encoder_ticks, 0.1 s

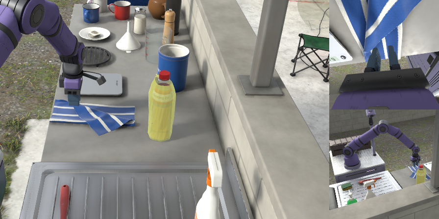R joints -56 52 12 85 -14 44 76, 538 566 55, 0 1 -100, -4 -100 -1, 22. Camera 683 -922 977, 10 84 -54, 99 -8 7
1406,2637,2186,3019,1892,2548,2914,22

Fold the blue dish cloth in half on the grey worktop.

1453,2615,2186,3065,1891,2525,2875,25
